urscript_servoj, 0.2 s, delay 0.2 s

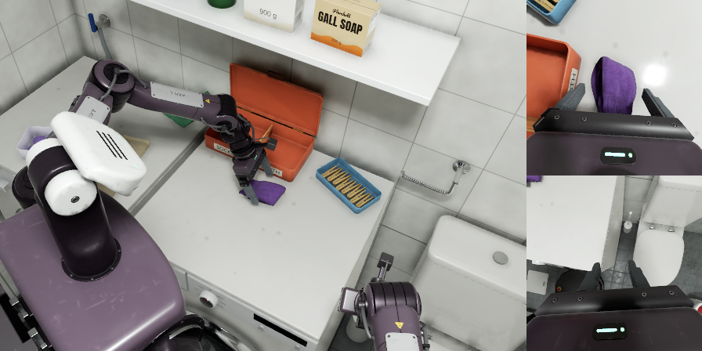R joints 119 71 -124 122 -53 -2 -75, 480 -228 161, 35 27 -90, 57 -82 -2, 50. L joints 95 43 -123 75 -38 21 -112, 610 233 41, 19 -37 -91, -88 -47 0, 106. Torso joints 774. Base. Camera -32 -420 1118, 47 47 -75, 75 -66 5
servoj([2.0692, 1.2357, -2.1677, 2.1357, -0.9289, -0.0304, -1.3103]) # right
rq_move(139) # right
servoj([1.6513, 0.7553, -2.1531, 1.3148, -0.6626, 0.3700, -1.9473]) # left
rq_move(10) # left
set_torso([0.774])
set_base([0.000, 0.000, 0.0000])

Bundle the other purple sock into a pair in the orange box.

servoj([2.0686, 1.2349, -2.1678, 2.1346, -0.9284, -0.0299, -1.3105]) # right
servoj([1.5876, 0.7213, -2.1522, 1.2652, -0.6149, 0.3584, -1.9526]) # left
set_base([0.000, 0.000, 0.0002])
